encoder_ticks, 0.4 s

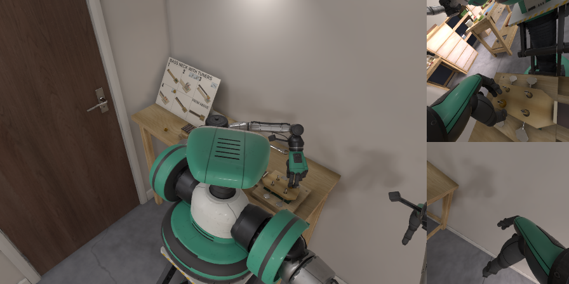R joints 96 103 -69 114 90 -71 12, 424 -459 1085, 0 -1 -100, 100 1 0, 96, tips 15 -11 123, 24 105 124, 6 105 125, -10 40 66, -21 39 59. L joints 93 17 -88 70 123 -86 -84, 467 -24 946, -1 1 -100, 71 70 0, 37, tips 15 -20 124, 24 -72 125, 6 -73 125, -10 -40 66, -22 -40 59. Torso joints 248. Base. Camera -373 -349 1890, 56 51 -65, 67 -74 0
3136,3217,1259,3344,3077,1238,2185,96,15,-11,123,24,105,124,6,105,125,-10,40,66,-21,39,59,3101,2247,1052,2848,3443,1071,1094,37,15,-20,124,24,-72,125,6,-73,125,-10,-40,66,-22,-40,59,248,0,0,2048

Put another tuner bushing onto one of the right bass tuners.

3135,3218,1257,3343,3077,1241,2183,96,15,-12,123,23,106,124,6,106,125,-10,40,66,-21,39,59,3116,2562,1056,3128,3420,1222,1339,35,15,-22,124,23,-72,125,6,-73,125,-10,-41,65,-22,-40,59,249,0,0,2048
